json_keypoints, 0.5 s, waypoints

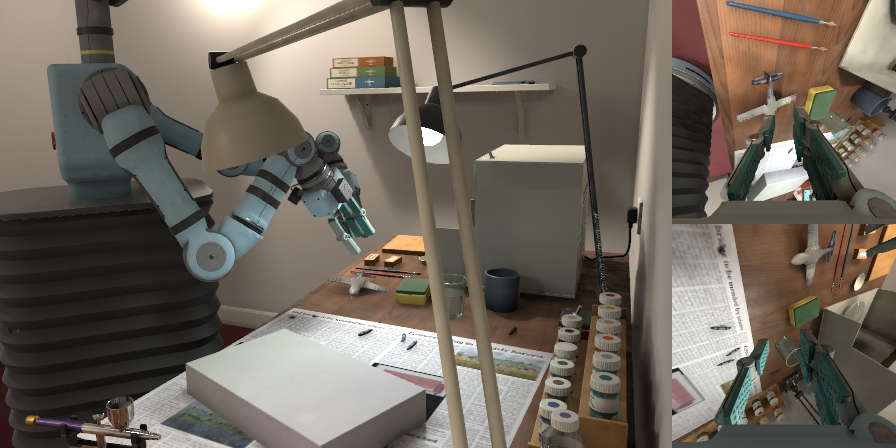R 462 -214 176, 57 15 -81, 63 56 54, 39. L 555 26 125, 10 -51 -85, 77 -50 39, 23. Camera 23 -1297 462, 34 92 -22, 94 -35 -3
{"right": {"points": [393.7, -231.0, 273.2, 443.2, -230.0, 160.1, 480.1, -197.1, 191.7]}, "left": {"points": [542.6, 87.0, 227.8, 571.3, 15.0, 133.8, 538.2, 36.6, 116.9]}}

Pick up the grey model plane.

{"right": {"points": [393.5, -230.6, 208.5, 443.1, -229.4, 95.4, 480.0, -196.6, 127.1]}, "left": {"points": [542.7, 84.3, 159.7, 571.5, 12.2, 65.7, 538.4, 33.8, 48.8]}}
